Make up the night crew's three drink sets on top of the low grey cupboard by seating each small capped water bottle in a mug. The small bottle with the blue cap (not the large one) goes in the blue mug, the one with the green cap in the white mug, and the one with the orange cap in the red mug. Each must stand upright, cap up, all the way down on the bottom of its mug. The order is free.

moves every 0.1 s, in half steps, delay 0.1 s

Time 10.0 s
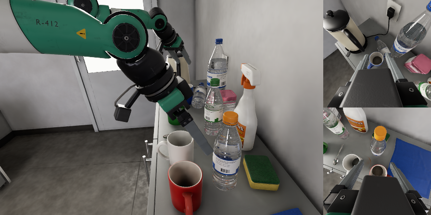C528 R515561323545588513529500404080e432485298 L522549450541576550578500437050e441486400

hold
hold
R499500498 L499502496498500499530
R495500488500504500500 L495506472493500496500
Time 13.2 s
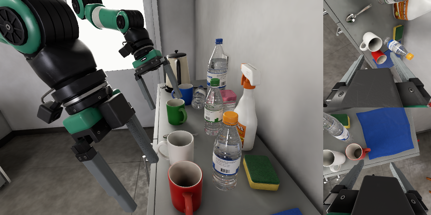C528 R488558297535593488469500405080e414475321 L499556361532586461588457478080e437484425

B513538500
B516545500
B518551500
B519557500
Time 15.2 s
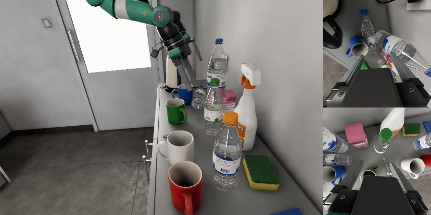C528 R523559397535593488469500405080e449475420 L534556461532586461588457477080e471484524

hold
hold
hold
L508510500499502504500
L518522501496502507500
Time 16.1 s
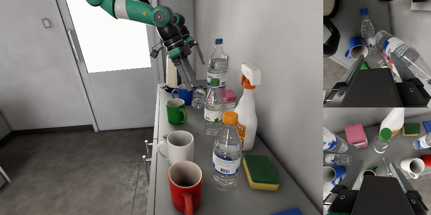C528 R523559397535593488469499405080e449475420 L538562460525587457590463477080e476486515

L535576509488508520500
L524580511491506525500
L512582509499502533500
L502582507506500539500
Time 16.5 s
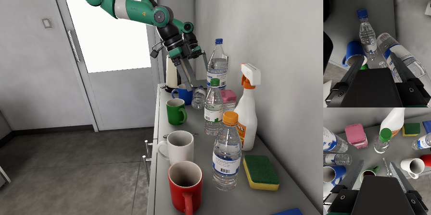C528 R523558397535593488469499405080e449475420 L543575462513586451593471475080e490487507

L499572504508500533500
L497558503506500522500
L495536503
hold
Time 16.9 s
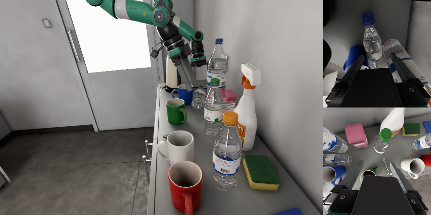C528 R523558397535593488469499405080e449475420 L544586462499588453596488475080e508485503

hold
hold
hold
hold
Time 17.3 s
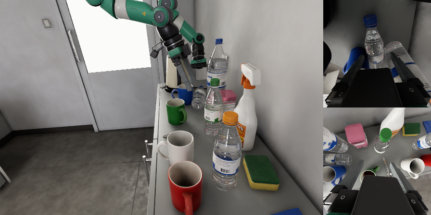C528 R523559397535593488469500405080e449475420 L543587462498588453596489475080e509484502

L499502502
R500510500e500510500 L500510500e502510499
R500526500e500526500 L500526500e502526499
R500546500e502544501 L500546500e509538496
R500558500e502554499 L498560499e520546495
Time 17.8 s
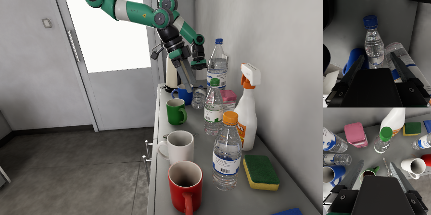C528 R523562397535593488469500405080e449478420 L543591462498588453596489475080e510487502

R500562500e502556499 L500562500e521548493
R500554500e500554500 L500554500e502554499
R500538500e498546501 L500538500e482554505
Le479538507
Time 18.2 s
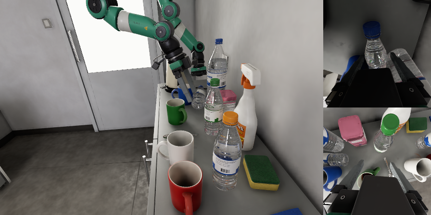C528 R523571397535593488469500405080e449487420 L543599462498588453596489475080e511495502

hold
hold
hold
hold
L500500500500500500462
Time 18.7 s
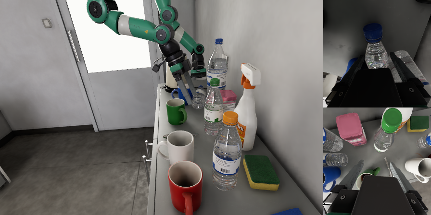C528 R523572397535593488469500405080e449488420 L543600462498588453596489475080e509497502

hold
hold
hold
hold
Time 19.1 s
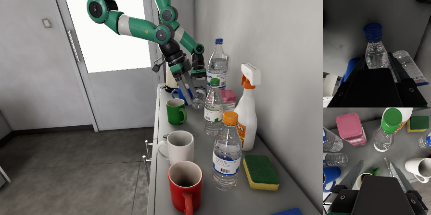C528 R523572397535593488469500405080e449488420 L543600462498588453596489475063e509497502

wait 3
R500498500 L502498501
R500488500e500488500 L502488501e502488499
R500472500e500472500 L502472501e502472499
R500456500e500456500 L500452500e498456501
R500448500e500446500 L500444500e500446500
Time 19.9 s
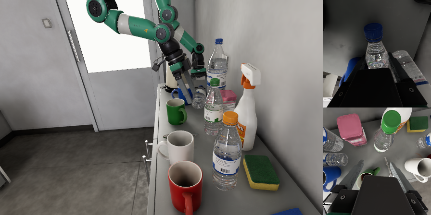C528 R523569397535593488469500405080e449485420 L543598462498589454596489475063e509494502

R500450500e500448500 L500444500e497450503
R500466500e500464500 L500460500e504464499
Re500482500 L502476501498500501500e504480501
L500490500e502494501
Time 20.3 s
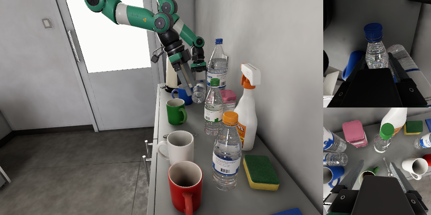C528 R523562397535593488469500405080e449478420 L543591462498589454596489475063e509487502

hold
hold
L500484500498500499500
L502470501497500495500
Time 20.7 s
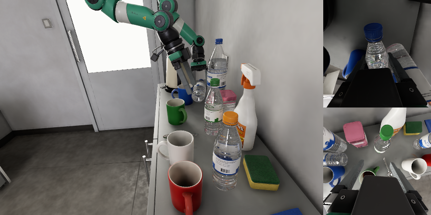C528 R523562397535593488469500405080e449478420 L543590462497589454596490475063e509487502

L504450499495500482500
L504436499490500468500
L502422499487500463500
L503416497487500463500
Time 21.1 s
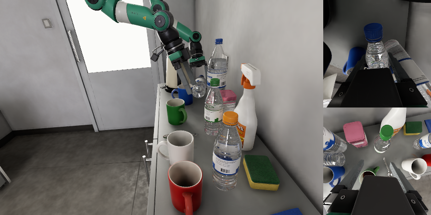C528 R523562397535593488469500405080e449478420 L544580462511586450593474475063e493490507

L498414493494498469500
L490416491502496476500
L480422490508496479500
L472424490510494484500
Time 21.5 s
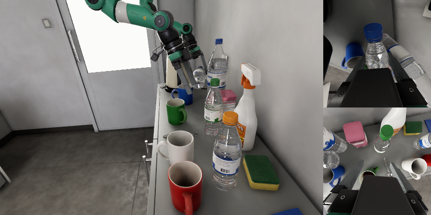C528 R523562397535593488469500405080e449478420 L542568461524585453589462476063e478490512

L465428493510494484500
L460432493508494486500
L464442496506494485500
L472452497504496486500
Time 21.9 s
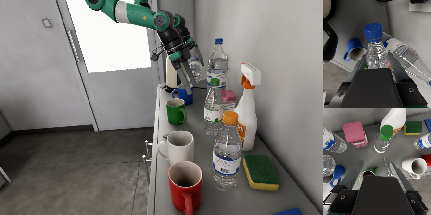C528 R523562397535593488469500405080e449478420 L536559461531586459587457476063e471487521

L482468497
hold
hold
hold
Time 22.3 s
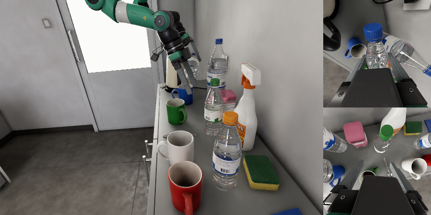C528 R523562397535593488469500405080e449478420 L534555461535585460586454476063e470486525

hold
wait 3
L499500498
hold
hold
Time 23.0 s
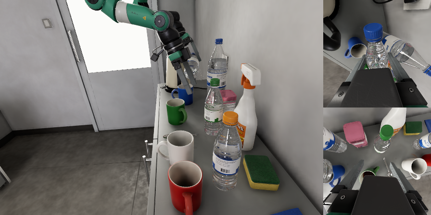C528 R523562397535593488469500405080e449478420 L534555460535585460586454477063e470486525

hold
hold
B499497500
B497491500
B494483500
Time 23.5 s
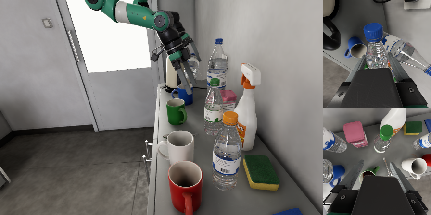C528 R523562395535593488469500405080e448478419 L534555459535585460586454476063e470486524

B490474500
B487465500
B485457500
B483450500
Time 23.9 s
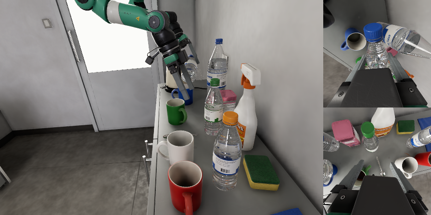C528 R517562378535593488469499405080e443478405 L528555442535585460586454476063e464486510

B480444500
B478440500
B477437500
B477435500
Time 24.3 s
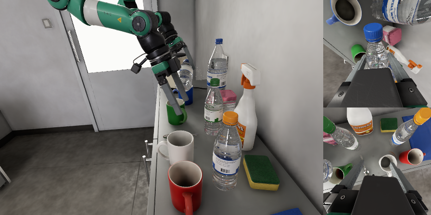C528 R508562356535593488469499405080e434478379 L519555419535585460586454476063e455486484

B477435500
B477436500
B478438501
B479441501
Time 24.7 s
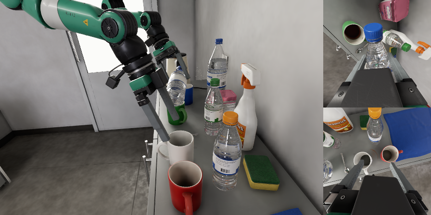C528 R498562328535593488469499405080e424478352 L509555391535585460586454477063e445486456

B480445500
B482451500
B485458500
B488466500
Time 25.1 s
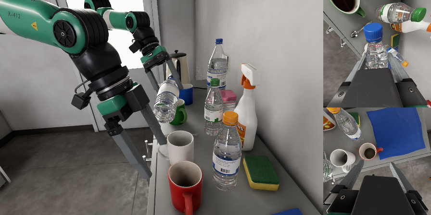C528 R490562306535593488469499405080e416478330 L501555370535585460586454477063e437486435

B491475500
B494484500
B497492500
hold
